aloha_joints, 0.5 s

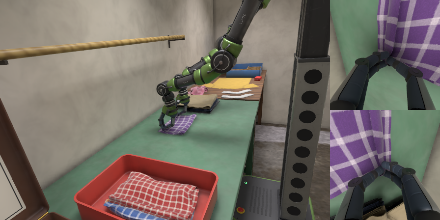R joints -24 33 30 5 -78 19, 595 -8 31, 42 2 -91, 91 5 42, 0, tips 0 -10 144, 12 1 146, -12 1 145. L joints -1 18 55 1 -88 3, 584 216 32, 42 2 -91, -90 -4 -43, 0, tips 0 11 144, 12 0 145, -12 -1 145. Torso joints 782. Base. Camera 41 1173 521, 45 -83 -33, -89 -45 -10
[-0.015, 0.318, 0.962, 0.017, -1.536, 0.059, 0.00, 0.000, 0.011, 0.144, 0.012, 0.000, 0.145, -0.012, -0.001, 0.145, -0.412, 0.583, 0.523, 0.093, -1.353, 0.331, 0.00, 0.000, -0.010, 0.144, 0.012, 0.001, 0.146, -0.012, 0.001, 0.145, 0.782, 0.000, 0.000, 0.000]

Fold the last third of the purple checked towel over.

[-0.015, 0.310, 0.975, 0.014, -1.507, 0.060, 0.32, 0.000, 0.030, 0.146, 0.012, -0.029, 0.147, -0.012, -0.029, 0.146, -0.414, 0.564, 0.557, 0.081, -1.336, 0.337, 0.31, 0.000, -0.029, 0.146, 0.012, 0.030, 0.146, -0.012, 0.030, 0.146, 0.782, 0.000, 0.000, 0.000]
